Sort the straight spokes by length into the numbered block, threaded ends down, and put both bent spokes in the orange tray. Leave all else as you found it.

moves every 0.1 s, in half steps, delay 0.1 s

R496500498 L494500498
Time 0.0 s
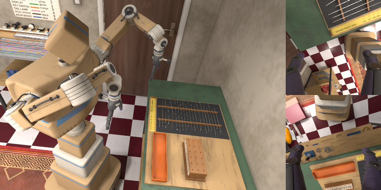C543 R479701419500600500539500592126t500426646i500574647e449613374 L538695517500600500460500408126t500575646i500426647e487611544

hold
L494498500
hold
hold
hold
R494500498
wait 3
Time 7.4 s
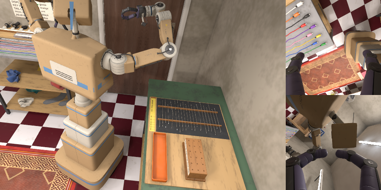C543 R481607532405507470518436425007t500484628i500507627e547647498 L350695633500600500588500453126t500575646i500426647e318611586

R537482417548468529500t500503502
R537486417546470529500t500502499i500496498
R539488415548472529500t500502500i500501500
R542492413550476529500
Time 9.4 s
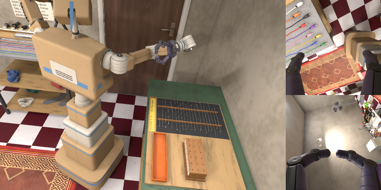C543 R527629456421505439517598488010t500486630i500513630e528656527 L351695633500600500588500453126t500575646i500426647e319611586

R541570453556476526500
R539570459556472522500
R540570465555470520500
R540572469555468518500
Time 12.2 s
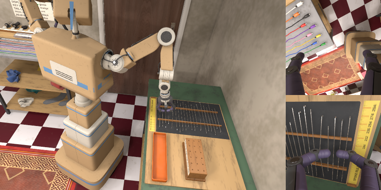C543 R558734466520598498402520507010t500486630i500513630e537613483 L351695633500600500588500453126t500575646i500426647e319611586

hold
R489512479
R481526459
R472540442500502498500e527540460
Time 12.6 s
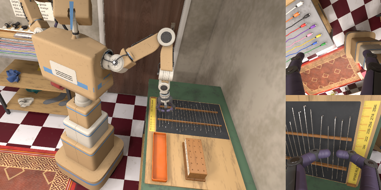C543 R556736463520598499402520507010t500486630i500513630e539615479 L351695633500600500588500453126t500575646i500426647e319611586

R468548436500500494500
R468544446500500494500
R476532464500500494500
R485516481
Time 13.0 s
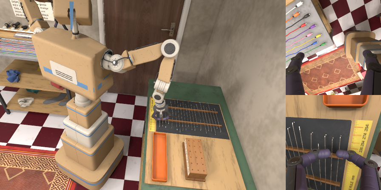C543 R551745452523597499403523507010t500486630i500513630e544625467 L351695633500600500588500453126t500575646i500426647e319611586

hold
hold
R498498496
R498502496
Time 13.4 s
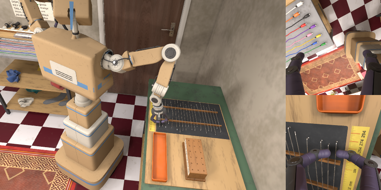C543 R550746452524597498403524507010t500486630i500513630e545626466 L351695633500600500588500453126t500575646i500426647e319611586

R498516496
R496528496
R496530496498500500500
R498522496
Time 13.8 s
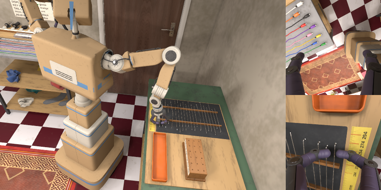C543 R550751452524597498403524507010t500486630i500513630e546630464 L351695633500600500588500453126t500575646i500426647e319611586

hold
R496502496
hold
Rt500506500i500496501
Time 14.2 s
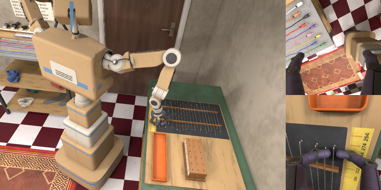C543 R550752452524597498403524507010t500486630i500513630e547632464 L351695633500600500588500453126t500575646i500426647e319611586

hold
Ri500495500
Rt500504500i500495500
Rt500501500i500497500
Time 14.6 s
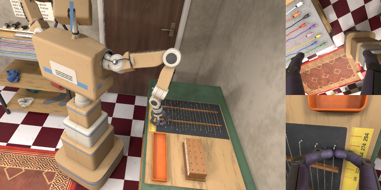C543 R550752452524597498403524507000t500492630i500508631e547632464 L351695633500600500588500453126t500575646i500426647e319611586

Rt500501498i500496497
Rt500502497i500495496
R498496496t500503498i500494497
R498490496502500504500t500504499
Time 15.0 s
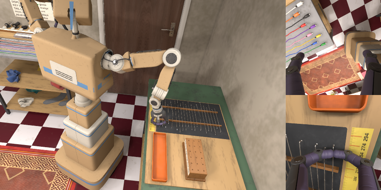C543 R550752452524597498403524507000t500493629i500506630e547631464 L351695633500600500588500453126t500575646i500426647e319611586

R496480496503500514500t500504498i500494497
R492474497501500520500t500504498i500493496
R490472497502500524500t500505497
R492478497501500520500i500492495
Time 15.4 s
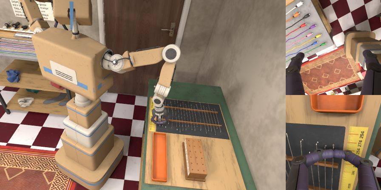C543 R548748452512599499401512507000t500494630i500506630e545626469 L351695633500600500588500453126t500575646i500426647e319611586

R496488496
R498496496500500504500t500506497i500490494
Rt500503498i500494496
Ri500495497
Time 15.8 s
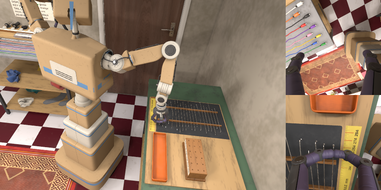C543 R548746452507600499401507507000t500494630i500506630e545625470 L351695633500600500588500453126t500575646i500426647e319611586

hold
hold
hold
R496498496
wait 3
R507480484494498500500
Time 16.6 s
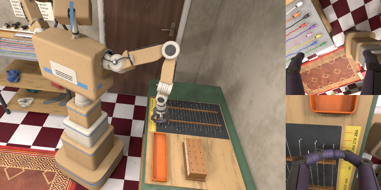C543 R548746452507600499401507507000t500494630i500506630e544624470 L351695633500600500588500453126t500575646i500426647e319611586

R520458469486494503500
R533434454474492504500e474456566
R541420445468492506500
R544410443464492506500
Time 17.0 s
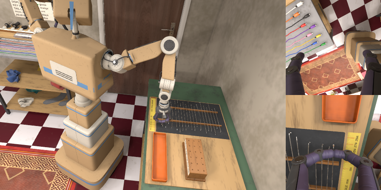C543 R553737445506599487400506502000t500494630i500506630e540617479 L351695633500600500588500453126t500575646i500426647e319611586

R542408443462492506500
R542410441460492505500
R546410441460492501500
R546414441460490499500e482504565
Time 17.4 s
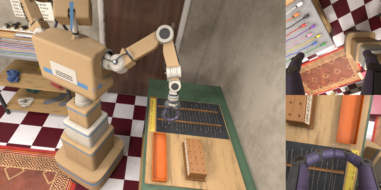C543 R562718433503592461400502496000t500494630i500506630e535613492 L351695633500600500588500453126t500575646i500426647e319611586

R546412441458490497500
R544416441458490495500
R546418439456490495500
R548424439456490495500
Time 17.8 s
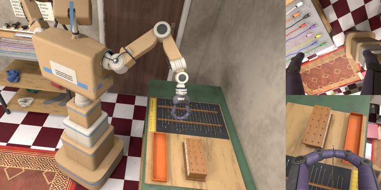C543 R572699420509577437401502488000t500494630i500506630e534617501 L351695633500600500588500453126t500575646i500426647e319611586

R550426437453490493500
R552430433451492491500
R552436431449492491500e523572521
R554446430449492491500
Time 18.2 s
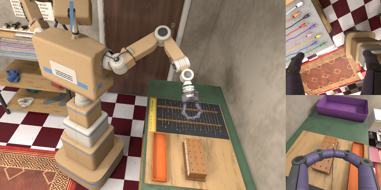C543 R584682405517547414402501481000t500494630i500506630e539628505 L351695633500600500588500453126t500575646i500426647e319611586

R555454428447492489500
R557466424447492487500
R555480424449490487500
R546492435459492489500
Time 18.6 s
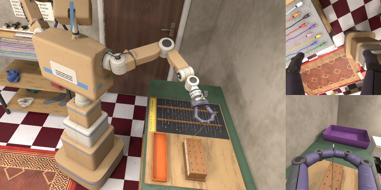C543 R595674392523516404403500476000t500494630i500506630e547649499 L351695633500600500588500453126t500575646i500426647e319611586

R531500454475494492500
R512502475
R499500490
hold
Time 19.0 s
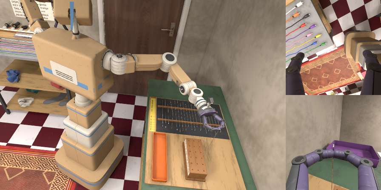C543 R601673384527500404404501473000t500494630i500506630e549658493 L351695633500600500588500453126t500575646i500426647e319611586

hold
R496504498500500500500
R494510498
R494514498
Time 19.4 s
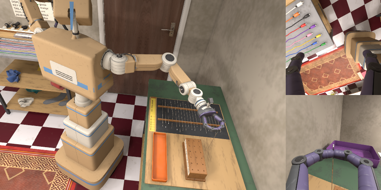C543 R601674384527500404404501473000t500494630i500506630e549659493 L351695633500600500588500453126t500575646i500426647e319611586

R496516498
R498520498
R498526498
R496540498
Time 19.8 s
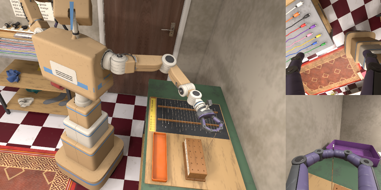C543 R601678384527500404404501473000t500494630i500506630e548662493 L351695633500600500588500453126t500575646i500426647e319611586

R496550498
R498550498
R498540498e496524500
R496524496
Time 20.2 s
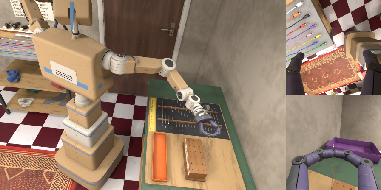C543 R601687384527500404404501473000t500494630i500506630e548668491 L351695633500600500588500453126t500575646i500426647e319611586

hold
hold
Rt500502499
hold
hold
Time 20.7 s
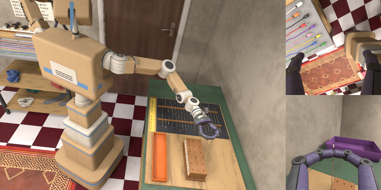C543 R601690384527500404404501473000t500494630i500506630e548668490 L351695633500600500588500453126t500575646i500426647e319611586

R498498500
hold
R498498500
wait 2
Rt500501499i500497498
Rt500501500i500499500
Rt500498500i500502500
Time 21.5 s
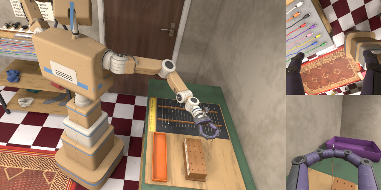C543 R601689384527500404404501473000t500494630i500506630e548668491 L351695633500600500588500453126t500575646i500426647e319611586

Rt500495500i500505500
Rt500493500i500508500
Ri500506500
hold
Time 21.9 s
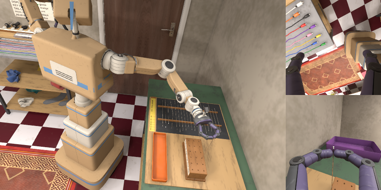C543 R601689384527500404404501473008t500487630i500512630e548668491 L351695633500600500588500453126t500575646i500426647e319611586

hold
R495494508
R488486527
R477492546508502501500
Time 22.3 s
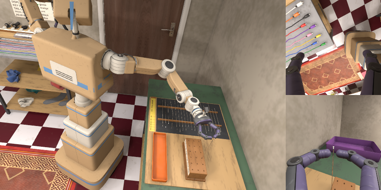C543 R600688387527500404404501473010t500487630i500513630e547667493 L351695633500600500588500453126t500575646i500426647e319611586

R464512558524502502500
R454532563538502504500
R446548570548502505500
R445554572552504505500e473394542
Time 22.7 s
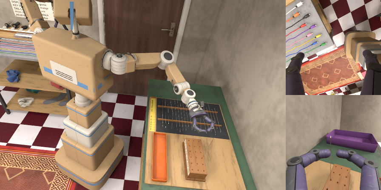C543 R592695400526524406404504474010t500487630i500513630e544652505 L351695633500600500588500453126t500575646i500426647e319611586

R445558574554504504500e473396524
R445562574558504504500e473404512
R444564570556506502500e476416498
R444564568556506502500e479426485
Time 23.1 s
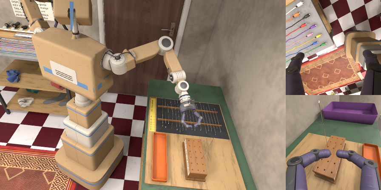C543 R581708416523557422403512479010t500487630i500513630e540632506 L351695633500600500588500453126t500575646i500426647e319611586

R446568568556506500500e484436475
R448568566556506500500
R446572568558506500500
R448572566554506498500
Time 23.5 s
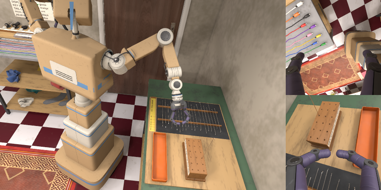C543 R570723431521583449402518489010t500487630i500513630e539621496 L351695633500600500588500453126t500575646i500426647e319611586

R448574566554506496500
R448574566554506496500
R448572564554506494500
R453564555546506495500e521524420
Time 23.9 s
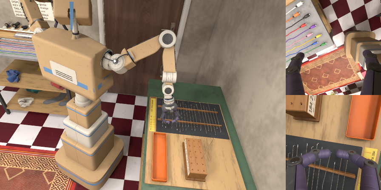C543 R559738447522596482403523501010t500487630i500513630e542621480 L351695633500600500588500453126t500575646i500426647e319611586

R465550540536504496500
R477532524522502497500
hold
R496502500504500500500
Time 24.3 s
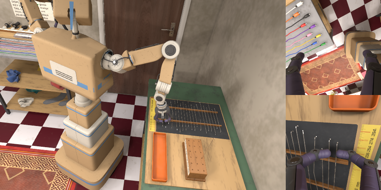C543 R555746453524597497403524507010t500487630i500513630e545625469 L351695633500600500588500453126t500575646i500426647e319611586

hold
hold
R496516494
R496532494
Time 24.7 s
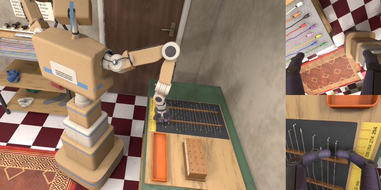C543 R555747453524597498403524507010t500487630i500513630e545626468 L351695633500600500588500453126t500575646i500426647e319611586

R498532494
R498522496
hold
hold
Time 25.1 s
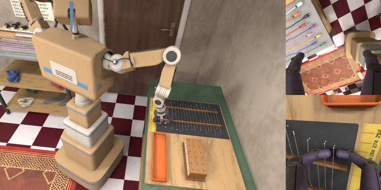C543 R555752453524597498403524507010t500487630i500513630e547631466 L351695633500600500588500453126t500575646i500426647e319611586

hold
R498500496t500506500i500495500
hold
Ri500495500
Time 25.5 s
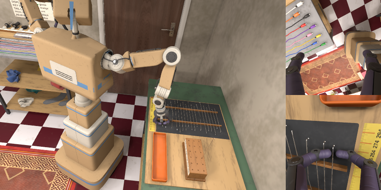C543 R555752453524597498403524507002t500491630i500510631e547631466 L351695633500600500588500453126t500575646i500426647e319611586

Rt500504500i500495500
Rt500501500i500498500
Rt500501499i500497498
Rt500501498i500496497
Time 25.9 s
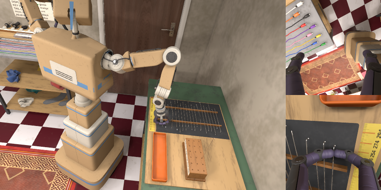C543 R555752453524597498403524507000t500493630i500507630e547631466 L351695633500600500588500453126t500575646i500426647e319611586

R498496496t500503498i500494497
R496490496502500506500i500494497
R494480496503500514500t500504498i500494497
R494474496501498520500i500493496
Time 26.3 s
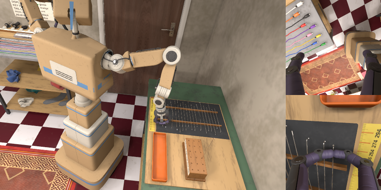C543 R554750453518598499402518508000t500494629i500506630e546629468 L351695633500600500588500453126t500575646i500426647e319611586

R492472499502498524500t500503499i500495498
R492478499501500520500t500502499i500496498
R496488496
hold
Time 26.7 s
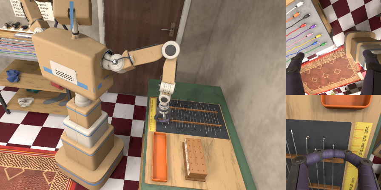C543 R553746453507600499401507507000t500494630i500505630e545624471 L351695633500600500588500453126t500575646i500426647e319611586

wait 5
R498500496
hold
hold
R498498496
R500494494
R509478485492498501500
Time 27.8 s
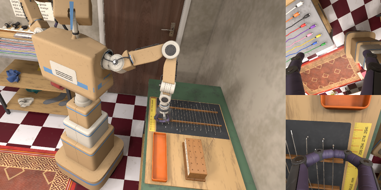C543 R553746453507600499401507507000t500494630i500505630e545624471 L351695633500600500588500453126t500575646i500426647e319611586

R520458473482494503500
R531432458470492506500
R539414447464492506500e469460582
R544406443458492507500e465468584
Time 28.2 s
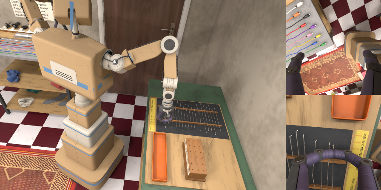C543 R559734445505598482400505501000t500494630i500505630e540617482 L351695633500600500588500453126t500575646i500426647e319611586

R544406441456492507500
R546404441454490503500
R546406443454490499500
R544412443454490497500
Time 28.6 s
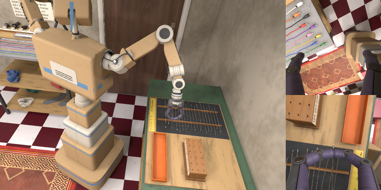C543 R569714433505588453400502494000t500494630i500505630e535615496 L351695633500600500588500453126t500575646i500426647e319611586

R546410441452490495500
R546416441452490495500e496538558
R548418437449490493500
R550426437447490491500
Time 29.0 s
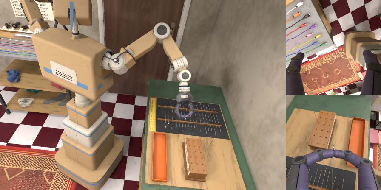C543 R578698422511570429401502487000t500494630i500505630e535621506 L351695633500600500588500453126t500575646i500426647e319611586

R552432434445490492500
R554440432445492490500
R555448428443492488500
R557462426441490488500
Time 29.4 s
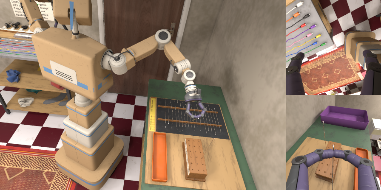C543 R591682406520532407402502480000t500494630i500506630e540639509 L351695633500600500588500453126t500575646i500426647e319611586

R555478428445490488500
R544490439459492489500
R531498452473494492500
R514500473
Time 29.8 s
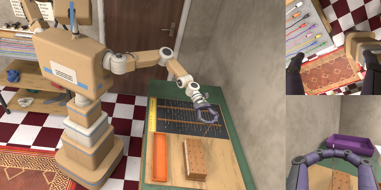C543 R600678395525504403403501475000t500494630i500506630e546660501 L351695633500600500588500453126t500575646i500426647e318611586

R503500490496498498500e500510498
hold
hold
R494502496
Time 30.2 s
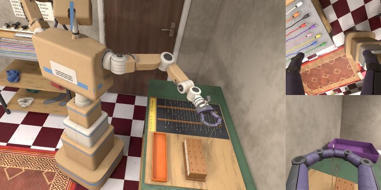C543 R602678393526500404404502474000t500494629i500506630e546661499 L351695633500600500588500453126t500575646i500426647e319611586

R492506499
R494512498
R496516498
R496520498
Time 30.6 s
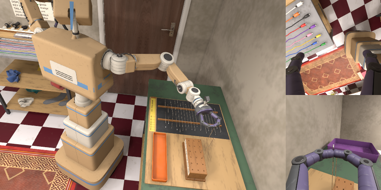C543 R601680393526500404404502474000t500494629i500506630e546662499 L351695633500600500588500453126t500575646i500426647e319611586

R496528498
R498540498
R498550496i500495497
R498550498
